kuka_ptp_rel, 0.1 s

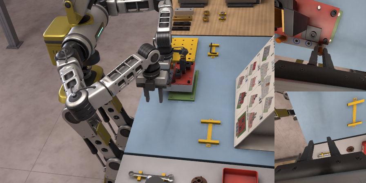R joints 97 64 -80 112 -81 104 -41, 395 -280 1079, 0 0 -100, 100 1 0, 40. L joints 91 11 -94 95 -89 86 -95, 396 -23 972, 0 0 -100, 1 -100 0, 15. Torso joints 442. Base. Camera 670 -1291 2017, -24 72 -65, 97 22 -12

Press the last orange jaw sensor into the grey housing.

L: PTP_REL {A1 -0.27, A2 0.03, A3 -0.22, A4 -0.17, A5 -0.28, A6 -0.24, A7 -0.18}
L: GRIP(0.0)
